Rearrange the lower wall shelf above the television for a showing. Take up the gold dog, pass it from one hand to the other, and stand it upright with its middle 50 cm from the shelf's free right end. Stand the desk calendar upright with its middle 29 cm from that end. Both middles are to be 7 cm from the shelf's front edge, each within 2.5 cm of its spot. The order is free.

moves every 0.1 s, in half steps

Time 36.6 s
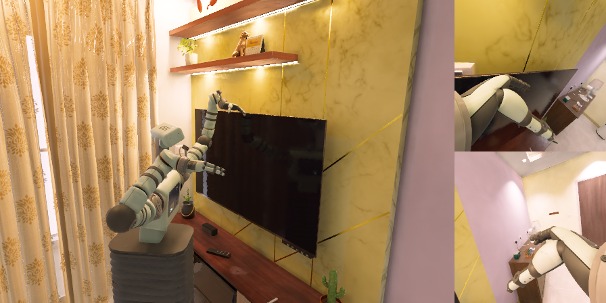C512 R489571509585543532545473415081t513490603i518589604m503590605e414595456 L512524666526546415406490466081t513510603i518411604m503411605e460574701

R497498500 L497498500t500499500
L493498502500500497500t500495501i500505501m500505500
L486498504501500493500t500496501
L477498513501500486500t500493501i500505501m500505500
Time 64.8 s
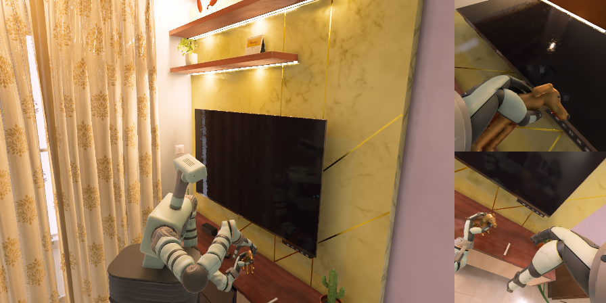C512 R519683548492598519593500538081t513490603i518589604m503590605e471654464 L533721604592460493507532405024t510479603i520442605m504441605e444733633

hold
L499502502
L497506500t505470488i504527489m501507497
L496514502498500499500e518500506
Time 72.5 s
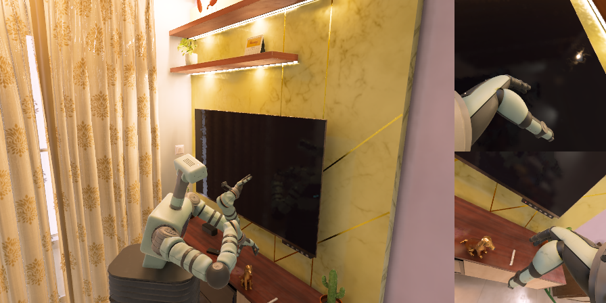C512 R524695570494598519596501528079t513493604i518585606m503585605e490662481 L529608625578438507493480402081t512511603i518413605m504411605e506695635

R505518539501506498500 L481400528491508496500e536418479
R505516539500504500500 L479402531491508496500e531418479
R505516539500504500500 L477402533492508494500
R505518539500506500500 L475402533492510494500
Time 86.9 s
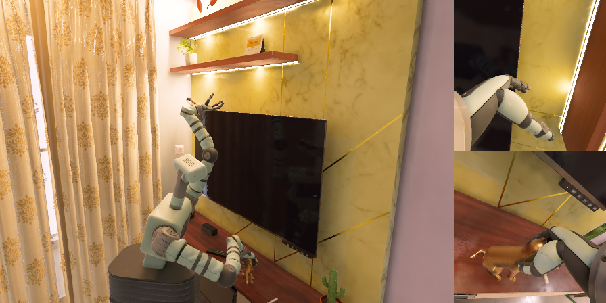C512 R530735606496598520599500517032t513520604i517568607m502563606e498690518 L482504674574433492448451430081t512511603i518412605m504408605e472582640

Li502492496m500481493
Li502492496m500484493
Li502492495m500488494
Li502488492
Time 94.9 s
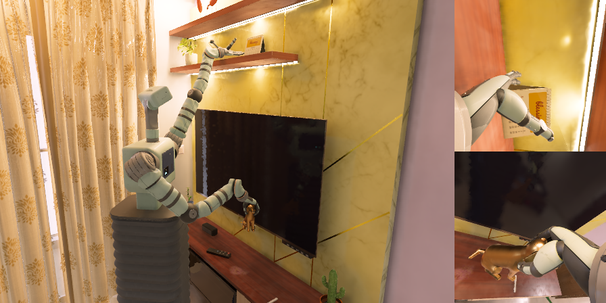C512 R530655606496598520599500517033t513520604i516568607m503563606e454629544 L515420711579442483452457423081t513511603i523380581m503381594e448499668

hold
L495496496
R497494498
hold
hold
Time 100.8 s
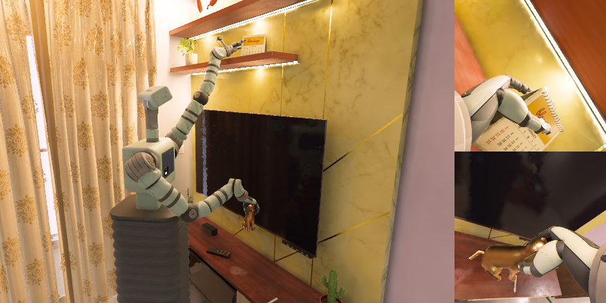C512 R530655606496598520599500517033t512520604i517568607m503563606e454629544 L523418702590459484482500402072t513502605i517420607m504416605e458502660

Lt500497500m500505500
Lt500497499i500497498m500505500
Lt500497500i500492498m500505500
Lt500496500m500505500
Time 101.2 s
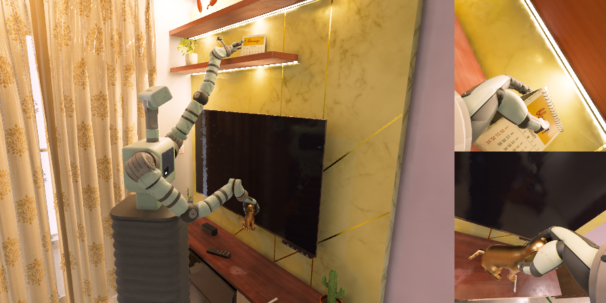C512 R530655606496598520599500517033t513520604i517568607m504563605e454629544 L523418702590459484482500402065t513498605i517419607m504422605e458502660

Lt500495500m500505500
Lm500505500
Lt500496500m500505500
Lt500496500m500505500
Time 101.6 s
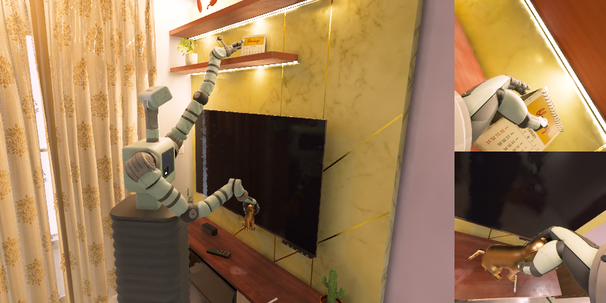C512 R530655606496598520599500517033t513520604i517568607m504563605e454629544 L523418702590459484482500402061t513494605i517413605m504428605e458502660

Lt500496500m500505500
Lt500496500m500505500
Lt500496500m500505500
Lm500505500
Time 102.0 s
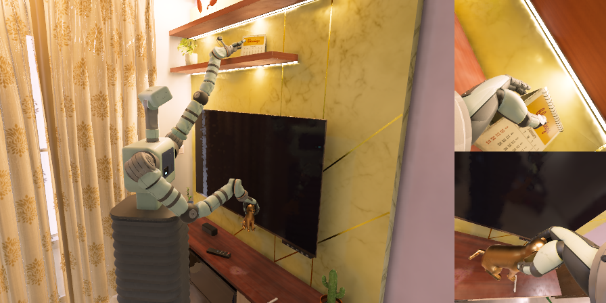C512 R530655606496598520599500517033t513520604i517568607m504563605e454629544 L523418702590459484482500402053t513489605i517413605m504434605e458502660

Lt500497500m500505500
Lt500497500m500505500
Lt500497500m500505500
Lt500497500m500505500
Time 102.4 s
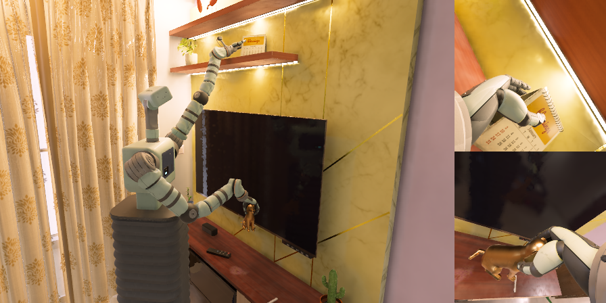C512 R530655606496598520599500517033t513520604i517568607m504563605e454629544 L523418702590459484482500402047t513486605i517413605m504440605e458502660

Lt500497500m500505500
Rt500526491i500495500m501478490 Lt500497500m500505500
Lt500497500m500505500
Lt500497500m500505500
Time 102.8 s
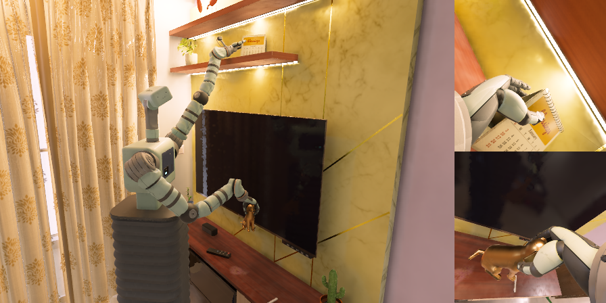C512 R530655606496598520599500517033t513520604i517568607m504563605e454629544 L523418702590459484482500402041t513483605i517413605m504446606e458502660

Lt500497500m500506500
Lt500497500m500506500
Lt500496500m500506500
Lm500506500
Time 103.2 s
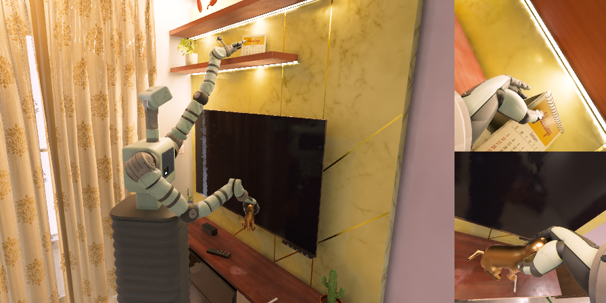C512 R530655606496598520599500517033t513520604i518567607m504563605e454629544 L523418702590459484482500402035t513480605i517413605m504452606e458502660

Lt500500499m500501499
Lt500495498i500504501m500502498
Lt501489497i500507502m500503497
Lt501486497i500509502m500505498
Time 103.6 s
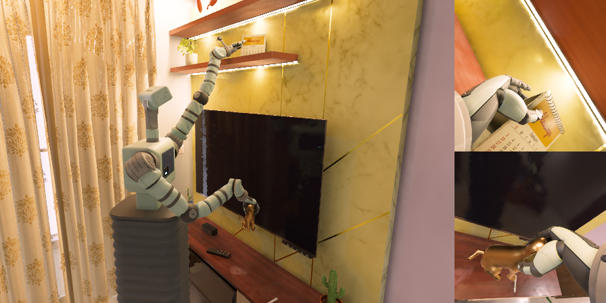C512 R530655606496598520599500517033t513520604i518567607m504563605e454629544 L523418701590459484482500402031t513478604i517416606m504453605e458502660

Lt500489497
Lt500491498m500507497
L494498498i500502500m500509496
hold
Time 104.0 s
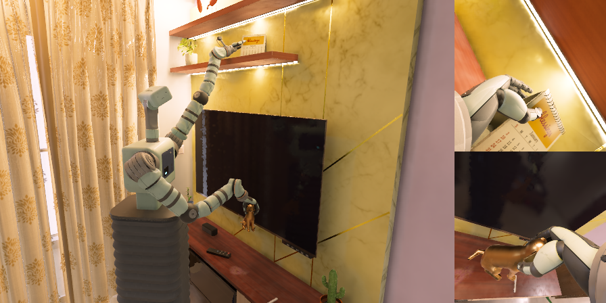C512 R530655606496598520599500517033t513520604i518567607m504563605e454629544 L523418701590459484483500402026t514475604i517423607m503452606e458502660

Lt499491498
hold
L492496497500502500500
Rt502526491 L491496495500506500500
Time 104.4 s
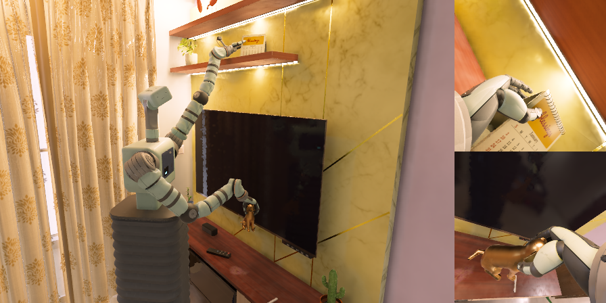C512 R530655606496598520599500517033t513520604i518567607m504563605e454629544 L523418701590459483481500402025t513476604i517424607m503452606e458502660

L487496494500510500500t500490497i500501500m501510496
L482494494500514500500
L479494491500516500500
L476494491498518499500
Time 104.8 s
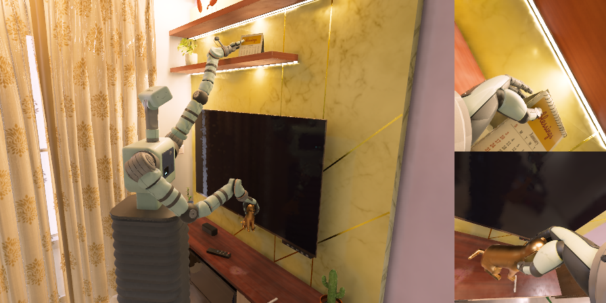C512 R530655606496598520599500517033t513520604i518567607m504563605e454629544 L520418700587459473471500404024t513475604i517425607m503452607e457502660

L477494490498520499500
L482496491500520500500
L483498492500520500500
L484498495501520498500
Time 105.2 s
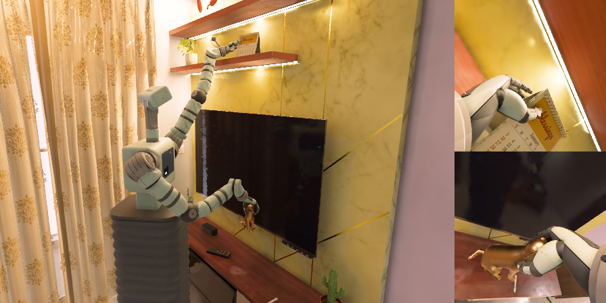C512 R530655606496598520599500517033t513520604i518567607m504563605e454629544 L517417699582458461457500410024t514475604i517425607m503452607e455501662

L484498495501520498500t498491498m501511495
L485498493498520499500
L487498494498516499500
L487498494500514500500
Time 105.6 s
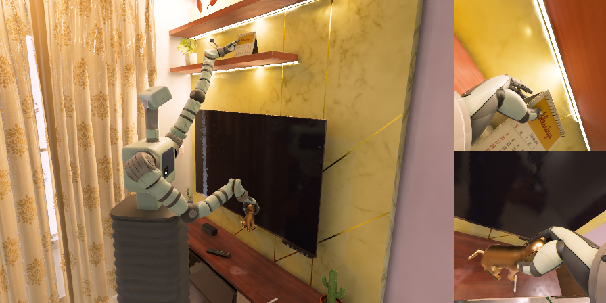C512 R530655606496598520599500517033t513520604i518567607m504563605e454629544 L515418698575457450445500417025t513476604i517425607m503453607e452500665

L489498494500510500500
L491498495500506500500
L494498495500504500500
hold
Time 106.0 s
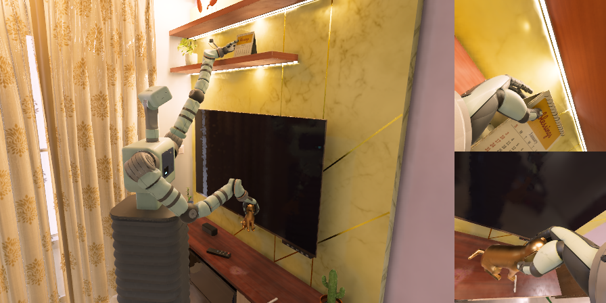C512 R530655606496598520599500517033t513520604i518567607m504563605e454629544 L514418697573457447441500419025t513476604i517425607m504452607e451500666

hold
Lt499492498m500508496
Lt500497499m500503499
Lt500501500m500499500
Lt500501500i500498500
Lt500502500m500498500
Lt500502500i500498500m500498499
Lt500508500i500495499m500493499
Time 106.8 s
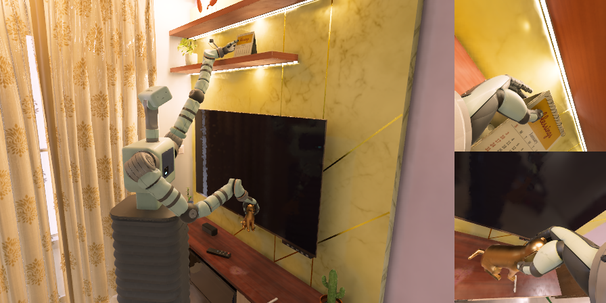C512 R530655606496598520599500517033t513520604i518567607m504563605e454629544 L514418698573457447441500419031t513479604i517422607m503450606e451500666

Lt500516500i500492498m500488499
Lt500520500i500491498m500479499
Lt500520500i500493498m500475500
Lt500517499m500474500
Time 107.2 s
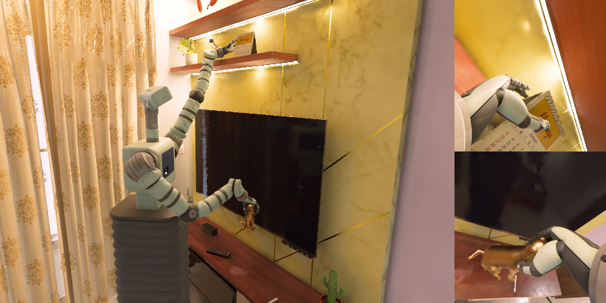C512 R530655606496598520599500517033t513520604i518567607m504563605e454629544 L514418698573457447441500419069t513501605i517413605m503425606e451500666

Lt500511498m500482499
Lt500507499i500497499m500489499
hold
hold
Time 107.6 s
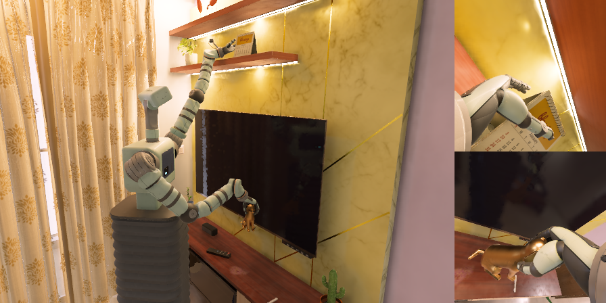C512 R530655606496598520599500517033t513520604i518567607m504563605e454629544 L514418697573457447441500419081t513510603i517412605m503410605e451500666

hold
hold
L489496501t500491501i500504501m500504500
L482496504t500490501i500505501m500510500
L474496507i500505501m500510500
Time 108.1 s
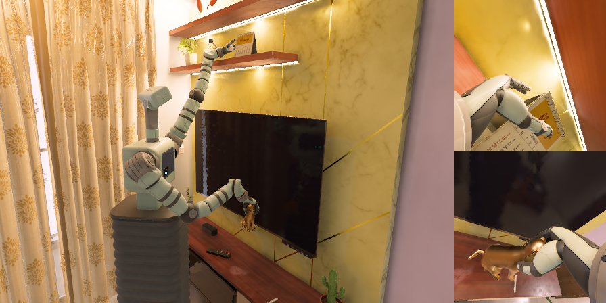C512 R530655606496598520599500517033t513520604i518567607m504563605e454629544 L513418698573457447441500419076t513504604i517417606m503415605e451500667

L463494509i501500499m500505500
Rt500526492 L451494504i501498499m500503500
L441494494i500497498
L432494477i500497498
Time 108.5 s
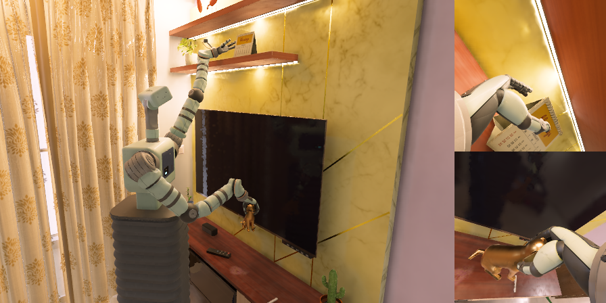C512 R530655606496598520599500517033t513519604i518567607m504563605e454629544 L504418700573457447441500419067t513501604i518421607m503421605e450499664

L427496460i500497498
L425496453t500496501i500494499m500501500
L424496450t500492501i500497499m500502500
L431496455t499500500i500497498m501500500
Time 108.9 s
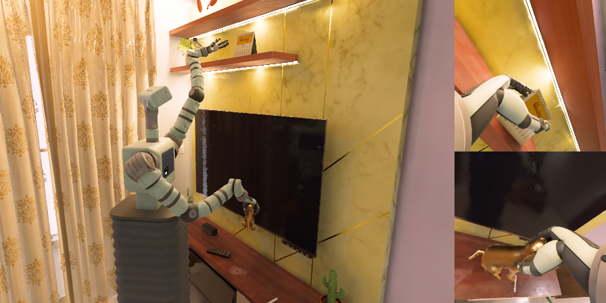C512 R530655606496598520599500517033t513519604i518567607m504563605e454629544 L488417691573457447441500419064t513497605i517419607m503422605e452498655

L440496463t500503500i500498499m500499500
L456496475
L471496482t500502500i500497498
L485498490i500497498
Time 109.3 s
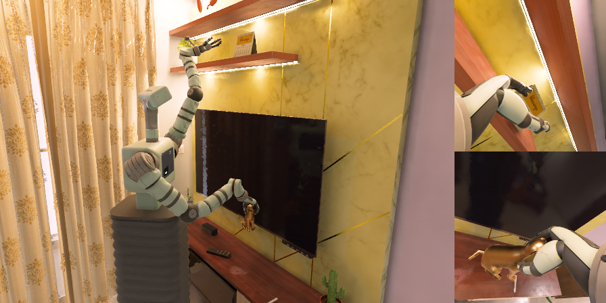C512 R530655606496598520599500517033t513519604i518567607m504563605e454629544 L479417686573457447441500419066t513500605i517421607m503421605e451497651

L494498495i500496498
Lt500496500i500495499m500502500
Lt500491501i500498500m500503500
L494496495t500486501i500503501m500505500
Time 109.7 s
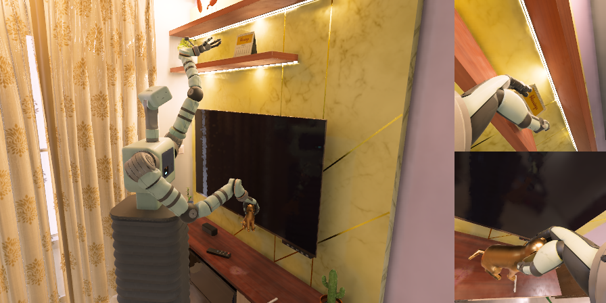C512 R530655606496598520599500517033t513519604i518567607m504563605e454629544 L479418685573457447441500419064t513497605i517418607m503423605e451497651

Re521488473 Lt500488500i500505501
R496492499e545470446 Li500505501
Re556456439 Lt500512499i501501498m500496500
Re556448445 Li501497498
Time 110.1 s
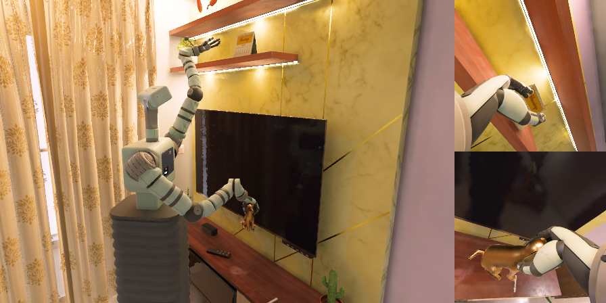C512 R529655606497598520599500517033t513519604i518567607m504563605e462624535 L478417685573457447441500419050t513488605i517425608m503425605e451497651

Re556438452
Re555430459
Re550424469
R498494496e534446483
